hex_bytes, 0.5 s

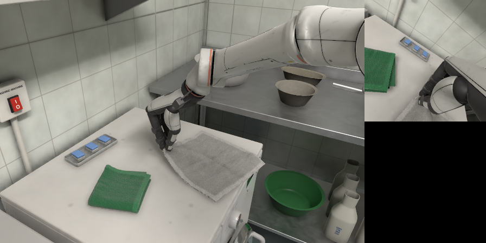R -40 475 704, 1 100 -1, -80 1 60, 0, tips 19 55 177, 24 74 179, 6 72 177, -18 70 173, -40 73 155. Camera 546, 1 49 87, 100 -2 0

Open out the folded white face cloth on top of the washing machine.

82984780280380080EFFF800800800800800800800800800800800800800800800
